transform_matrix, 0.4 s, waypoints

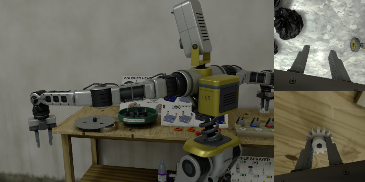R 103 -749 63, 0 0 -100, -97 25 0, 26. L 332 689 132, 0 0 -100, -22 -98 0, 40. Base. Camera -802 1001 594, 79 -58 -21, -59 -80 -3
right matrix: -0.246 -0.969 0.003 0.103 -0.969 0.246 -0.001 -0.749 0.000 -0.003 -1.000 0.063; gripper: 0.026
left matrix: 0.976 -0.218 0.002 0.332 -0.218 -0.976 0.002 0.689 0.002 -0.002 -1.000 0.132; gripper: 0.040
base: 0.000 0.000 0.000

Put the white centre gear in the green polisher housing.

right matrix: -0.064 -0.998 0.002 0.221 -0.998 0.064 -0.005 -0.645 0.005 -0.002 -1.000 0.114; gripper: 0.000
left matrix: 0.976 -0.220 0.002 0.332 -0.220 -0.976 0.001 0.689 0.002 -0.002 -1.000 0.132
base: 0.000 0.000 -0.001
